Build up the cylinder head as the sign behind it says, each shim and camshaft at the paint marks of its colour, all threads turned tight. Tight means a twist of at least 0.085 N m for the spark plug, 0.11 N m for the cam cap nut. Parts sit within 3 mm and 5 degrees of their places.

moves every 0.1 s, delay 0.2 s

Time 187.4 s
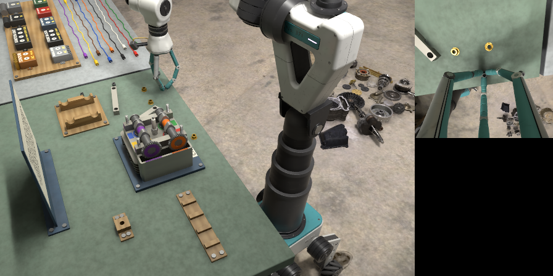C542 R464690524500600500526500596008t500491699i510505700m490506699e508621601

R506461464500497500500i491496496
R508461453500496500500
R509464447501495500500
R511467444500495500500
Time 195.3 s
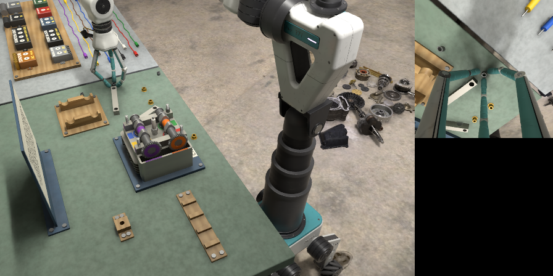C542 R420690529500600500582500557020t500483699i514508699m486508699e485612590

Rt500503500i496498500m504498500
hold
Rt500503500m504498500
Rt500503500i496498500m504498500
Rt500503500i496498500m504498500
Rt500503500i496498500m504498500
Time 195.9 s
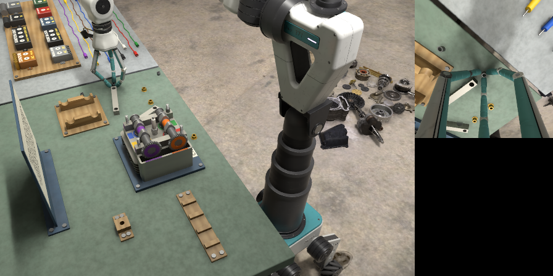C542 R419690529500600500582500557013t500486699i511506699m489506699e485612590

Rt500501500i498499499m502499499
Rt500505499i493496497m507496497
R503492496t500506498i492495496m508495496
R505479491t500507498i491495497m509495497
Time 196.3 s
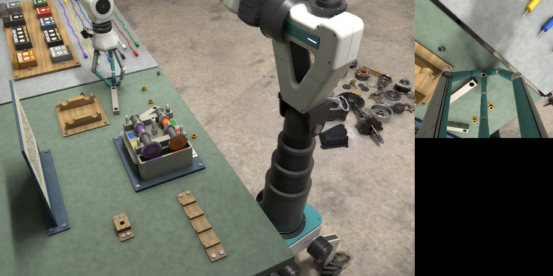C542 R419690529500600500582500557009t500488699i509506700m491505700e485612590

R508467479500501500500
R514461465500502500500i492495497
R518461452500503500500
R521464443500504500500
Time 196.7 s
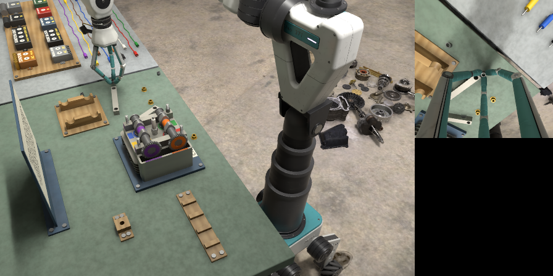C542 R421683525500600500583500556008t500488699i508505699m492505699e484611589

R522467439500504500500
R523469437500504500500
R523470437500504500500
R524470437500504500500
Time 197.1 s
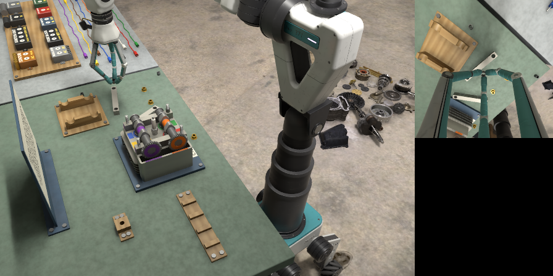C542 R427672506500600500585500553008t500488699i509505699m492505699e476608583

R523470437500504500500
R524471437500503499500
R523471437500503499500
R523472437500504500500
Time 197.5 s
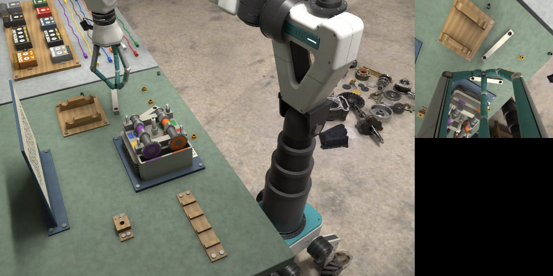C542 R434662485499600500587500549008t500488699i509505699m492505699e463604570

R524474437500504500500
R524477436499504500500e482468448
R521488443499503500500
R516504457
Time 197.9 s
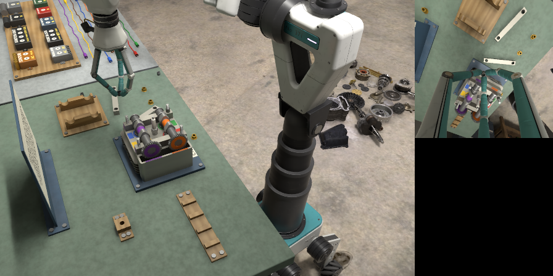C542 R441654466500600501589500545008t500488699i509505699m492505699e452599551

R511513474
R506512488
hold
hold
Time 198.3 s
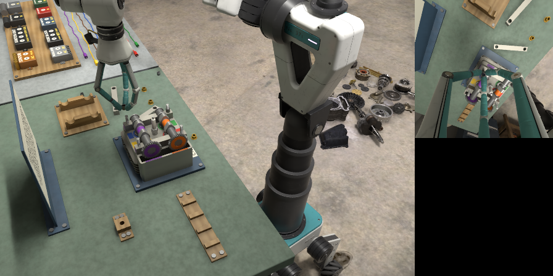C542 R446654449500600500590500543008t500488699i509505699m492505699e448592537

Ri492494497m507494497
hold
hold
R502500500
R503503500
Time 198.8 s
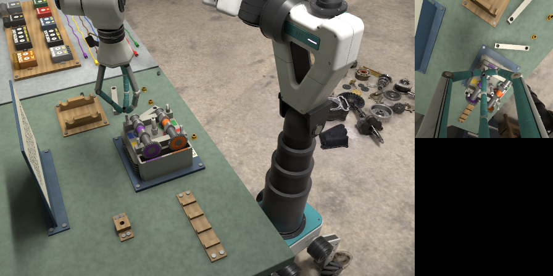C542 R447655449500600500590500543008t500488699i509505699m492504699e448593537

R503508500
R503512500
R502514500
R501514500m508496497
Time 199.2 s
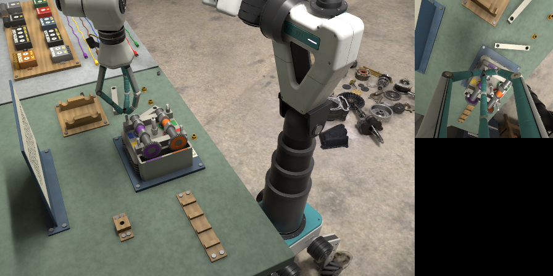C542 R447656449500600500590500543008t500488699i509505699m492504699e448593537

R501513500
R501512499
hold
R502503500
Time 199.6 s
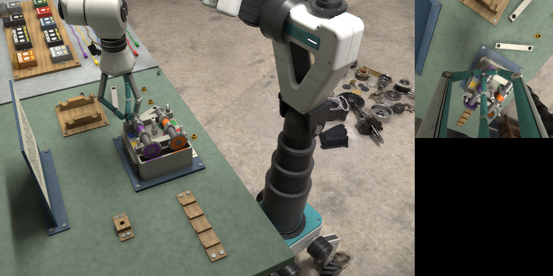C542 R447661449500600500590500543008t500488699i509505699m492505699e448595537

R502500500
hold
hold
Rt500503499i496497499m504498499
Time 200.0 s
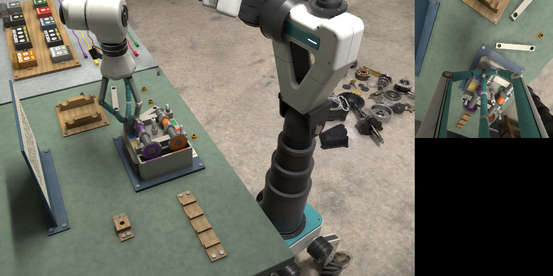C542 R447663449500600500590500543008t500488699i509505699m492505699e447596537

Rt500501500i500500501m500500501
Rt500499500i501500500m499500500
Rt500498500i501501499m499500499
Rt500497500i502501499m498501499
Rt500497500m497502500
